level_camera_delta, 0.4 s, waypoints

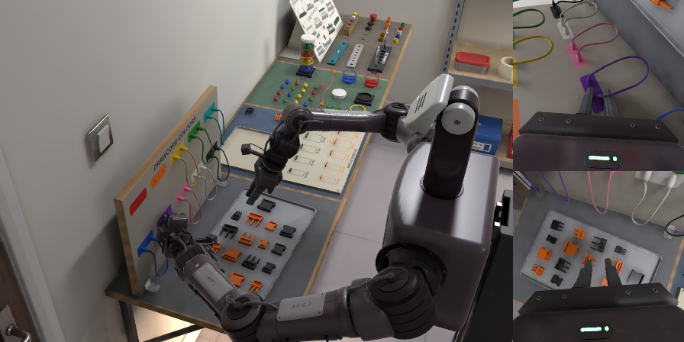R -20 1143 1305, -45 89 -3, -5 1 100, 24. L -251 1143 1199, -36 36 86, -17 88 -44, 19. Base. Camera 1276, 0 63 78, 100 0 0

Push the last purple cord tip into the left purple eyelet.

R500500500 L506498493510478506500 B500500500
